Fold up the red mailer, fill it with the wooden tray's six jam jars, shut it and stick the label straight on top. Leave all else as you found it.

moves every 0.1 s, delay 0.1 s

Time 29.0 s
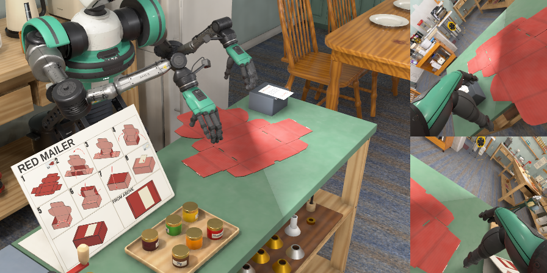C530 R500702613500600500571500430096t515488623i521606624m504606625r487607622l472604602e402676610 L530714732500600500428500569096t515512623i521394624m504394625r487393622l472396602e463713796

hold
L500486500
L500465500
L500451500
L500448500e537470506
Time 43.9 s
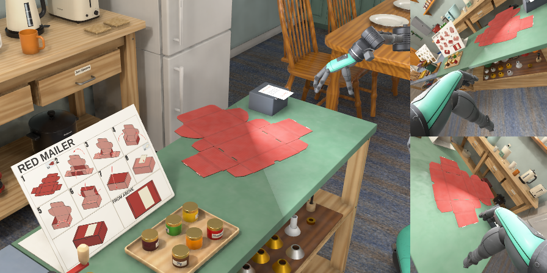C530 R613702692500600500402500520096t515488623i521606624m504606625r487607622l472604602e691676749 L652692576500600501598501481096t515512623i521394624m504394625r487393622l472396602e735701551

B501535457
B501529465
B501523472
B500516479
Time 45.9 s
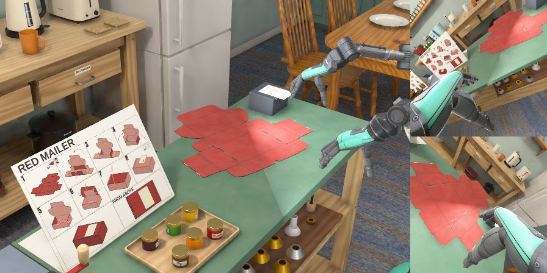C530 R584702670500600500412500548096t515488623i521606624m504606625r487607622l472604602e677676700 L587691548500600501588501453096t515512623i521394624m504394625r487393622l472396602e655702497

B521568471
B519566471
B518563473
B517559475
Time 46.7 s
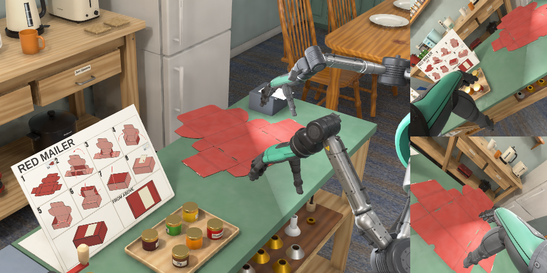C530 R558702653500600500420500561096t515488623i521606624m504606625r487607622l472604602e655676669 L543692532500600501580500440096t515512623i521394624m504394625r487393622l472396602e603702473

B508528488
B505520491
B503511495
hold
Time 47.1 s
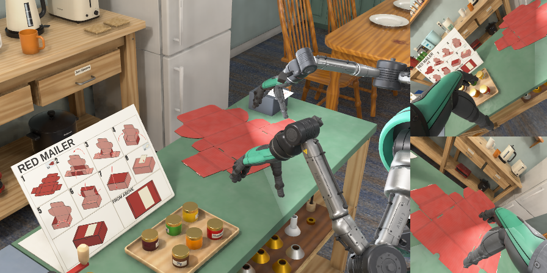C530 R553702651500600500422500563096t515488623i521606624m504606625r487607622l472604602e650676664 L535692530500600501579500438096t515512623i521394624m504394625r487393622l472396602e593702469

hold
hold
hold
hold
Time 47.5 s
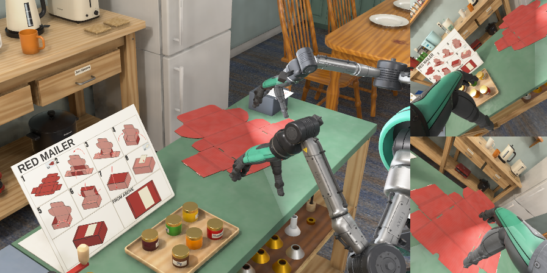C530 R553702651500600500422500563096t515488623i521606624m504606625r487607622l472604602e650676664 L535691531500600501579501438096t515512623i521394624m504394625r487393622l472396602e593702469

B499498501
B497489505
B494477511
B491468515
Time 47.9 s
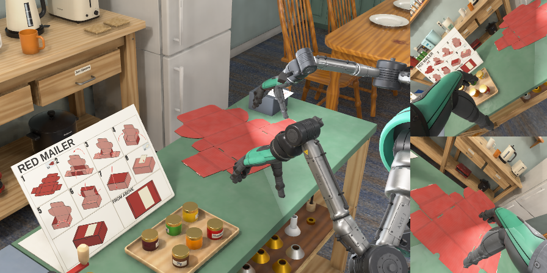C530 R555702651500600500421500561096t515488623i521606624m504606625r487607622l472604602e652676667 L538692530500600501580500439096t515512623i521394624m504394625r487393622l472396602e599702471

B491467515
B493475512
B497488506
hold
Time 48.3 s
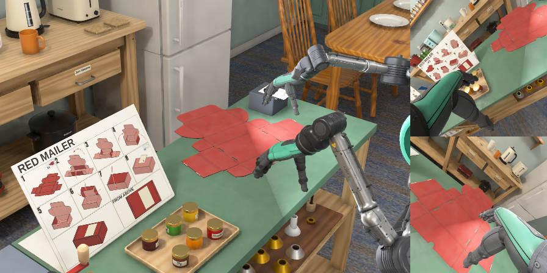C530 R563701656499600500419500559096t515488623i521606624m504606625r487607622l472604602e657676673 L551691534499600500581501442096t515512623i521394624m504394625r487393622l472396602e610702475

hold
hold
hold
hold
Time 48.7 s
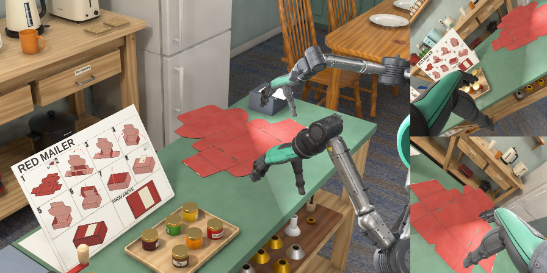C530 R561702654500600500419500559096t515488623i521606624m504606625r487607622l472604602e657676673 L549692533500600501582501442096t515512623i521394624m504394625r487393622l472396602e610702475

hold
hold
hold
hold
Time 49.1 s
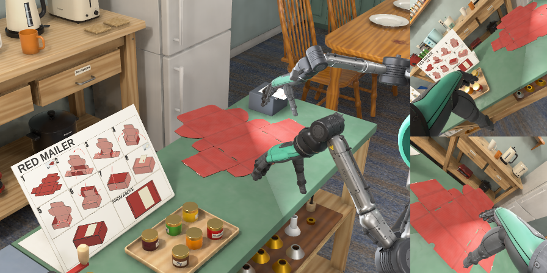C530 R561702655500600500419500559096t515488623i521606624m504606625r487607622l472604602e657676673 L549692533500600501581500442096t515512623i521394624m504394625r487393622l472396602e610702475

hold
L501499501
L500499504500501500500
L499497512501504501500
